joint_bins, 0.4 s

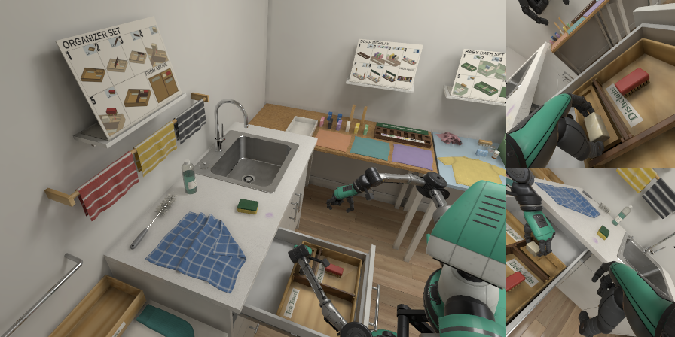R joints 110 80 -77 120 -97 74 -149, 505 -281 226, 0 1 -100, 98 19 0, 39, tips 15 9 116, 15 84 117, 6 43 74, -10 40 66, -22 39 59. L joints 86 15 -70 65 94 -70 -46, 586 -53 62, -1 1 -100, -2 100 1, 54, tips 15 -12 125, 24 -81 125, 6 -81 126, -10 -41 65, -22 -40 58. Torso joints 167. Base. Camera 486 764 1164, 31 -74 -59, -92 -40 1

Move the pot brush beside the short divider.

128 128 128 128 128 128 128 106 128 128 128 128 128 128 128 128 128 128 128 128 128 128 128 133 130 131 136 128 122 137 140 128 127 128 128 129 128 128 128 128 128 128 128 128 128 130 128 128 128 128
